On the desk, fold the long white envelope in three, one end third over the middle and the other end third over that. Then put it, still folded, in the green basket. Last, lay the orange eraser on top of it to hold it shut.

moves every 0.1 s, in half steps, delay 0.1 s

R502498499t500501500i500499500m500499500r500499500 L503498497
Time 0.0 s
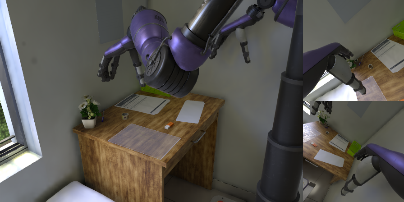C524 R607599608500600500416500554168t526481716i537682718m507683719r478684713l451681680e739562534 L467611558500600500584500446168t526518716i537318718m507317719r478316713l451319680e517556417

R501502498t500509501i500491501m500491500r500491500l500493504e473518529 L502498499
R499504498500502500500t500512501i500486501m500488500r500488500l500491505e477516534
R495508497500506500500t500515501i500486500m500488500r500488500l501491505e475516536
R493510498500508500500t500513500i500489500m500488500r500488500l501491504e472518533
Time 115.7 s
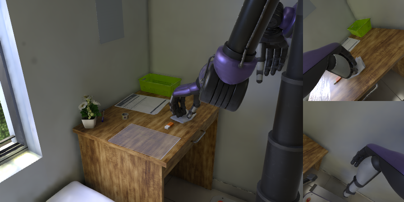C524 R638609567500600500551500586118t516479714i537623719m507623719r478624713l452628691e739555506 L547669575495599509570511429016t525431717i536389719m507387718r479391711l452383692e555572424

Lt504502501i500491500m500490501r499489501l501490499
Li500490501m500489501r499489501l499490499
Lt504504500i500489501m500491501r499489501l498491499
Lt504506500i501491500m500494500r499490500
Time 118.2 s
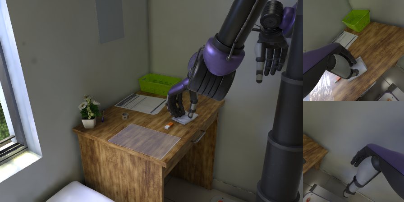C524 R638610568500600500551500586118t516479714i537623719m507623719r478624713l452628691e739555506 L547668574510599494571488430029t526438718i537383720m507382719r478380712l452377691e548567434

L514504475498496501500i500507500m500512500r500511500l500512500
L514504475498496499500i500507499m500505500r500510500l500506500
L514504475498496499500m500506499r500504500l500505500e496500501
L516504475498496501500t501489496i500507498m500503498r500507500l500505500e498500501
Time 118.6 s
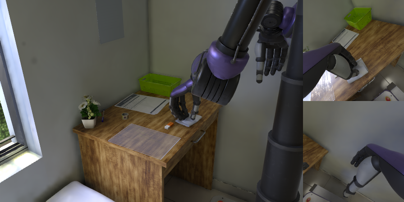C524 R638609568500600500552500586118t516479714i537623719m507623719r478624713l452628691e739555506 L549669569511599494574488433019t526440718i537394720m507394720r478394713l451392691e550569429

L514504475498494501500t502478493i500511497m500505498e502500499
L514502475t502475492i499511496m500505498l501503500
L514502477498496499500t501481494i499508497
L514504477500494500500t501487496m500504499l500501500
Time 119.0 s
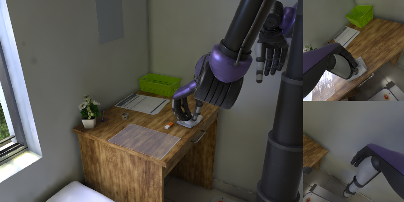C524 R638609568500600500552500586118t516479714i537623719m507623719r478624713l452628691e739555506 L552669564510599495576488436005t528431716i537401718m507397719r478400713l452397691e552571425

L514504477500494500500t500493498i500505499m500502500r500501500l500501500
L516502475498496501500t500498500i500503500m500501500
L515504473498496499500t500501500i500501500r500502500l500501500
L514504475498496499500t499502501l500502500
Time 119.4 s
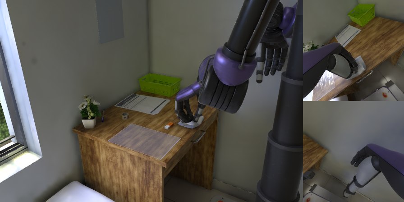C524 R638609568500600500552500586118t516479714i537623719m507623719r478624713l452628691e739555506 L554669560511599495579489439001t527427715i536402718m507399718r478401713l452398691e554572421

L512504476498496501500t499503501r500502500
L514504475498494501500t499503502i500499501m500499501
L516504477498494501500t499504501
L515504479e497498503
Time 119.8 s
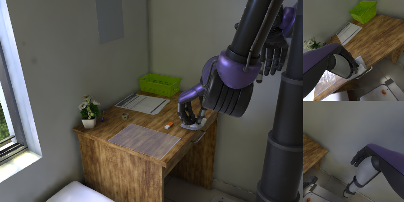C524 R638610568500600500552500586118t516479714i537623719m507623719r478624713l452628691e739555506 L557669555511599496581488442002t527429716i536402718m507399718r478403713l452400691e557573417

L510504483500498500500m500500501r500502500l500501500e493498504
L505504488e494498508
Le494498514
L503504495498500499500
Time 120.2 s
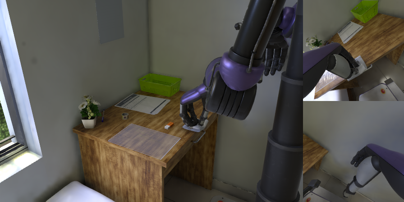C524 R638610568500600500551500586118t516479714i537623719m507623719r478624713l452628691e739555506 L559669552511599497582489444005t527433717i536402719m507400719r478404713l452400691e557574414

Li501499500
hold
L496504501498500499500t500505501i501497501r500493500l500494500
L487504506497500497500i500496501m500498501r500492500l500493500
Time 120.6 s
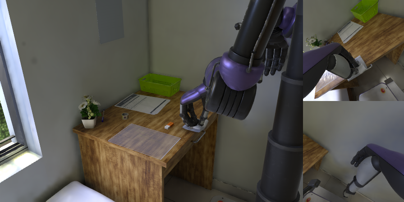C524 R638610568500600500551500586118t516479714i537623719m507623719r478624713l452628691e739555506 L559669552511599496582489444005t527433717i537402719m507400719r478405713l452401691e557574415

L481502512496500495500i500495501m500497501
L475502514496500493500i500493501m500496501r500498500
L475502514496500495500t500502500i500493502m500495502
L481502512496500495500i500493502m500495502
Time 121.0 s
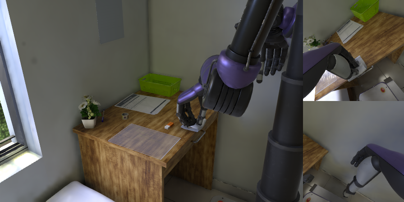C524 R638609568500600500551500586118t516479714i537623719m507623719r478624713l452628691e739555506 L555669554514599493582484444009t527437718i537402718m507401718r478397713l452394691e555573418

L490502507i500493502
L494502502t499502500i501492502m500496502
Lt499500500i501493502
hold
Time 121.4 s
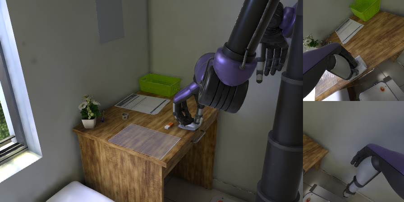C524 R638610568500600500551500586118t516479714i537623719m507623719r478624713l452628691e739555506 L552669556517598491581481445013t526438718i536399719m507398719r478397713l452394691e554572421

Lt500499500i500494502
L501500498m499497501
L501494498
L499490498i501496502
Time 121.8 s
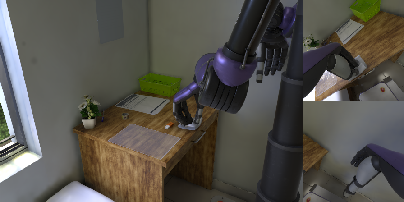C524 R638610568500600500552500586118t516479714i537623719m507623719r478624713l452628691e739555506 L552669556517598492581481445015t526438718i537397719m507397720r478397713l452394691e554572421

L499486498m500501500e484494517
L502484499i500502500m500502499e484492517
L502482501i499505498m501503499e488494516
L502484501e490494517
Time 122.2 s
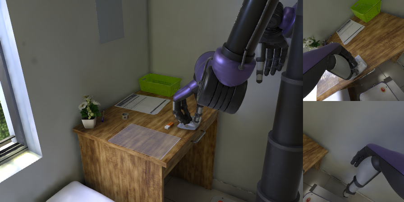C524 R638609568500600500551500586118t516479714i537623719m507623719r478624713l452628691e739555506 L552666556517598492581482445017t526438718i537393721m507396720r478397713l452394691e553572420

L500488500i500503499
L499492498
L501496498
hold
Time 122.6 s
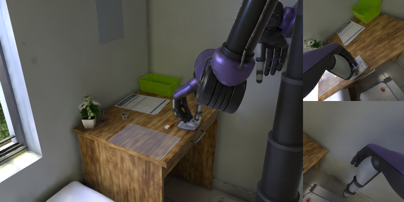C524 R638609568500600500552500586118t516479714i537623719m507623719r478624713l452628691e739555506 L552663556517598492581481445013t526438718i537398720m507398719r478397713l452394691e552572420

hold
L502488499501500502500
L502478499504500505500
L502470499504500507500
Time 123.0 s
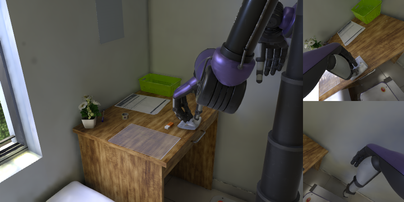C524 R638610568500600500551500586118t516479714i537623719m507623719r478624713l452628691e739555506 L552662557516598492582483445013t526438718i537398720m507398719r478397713l452394691e552572420

L501468498504502507500
L499454498507508510500
L501444496510512514500e468494484
L502446493510512514500
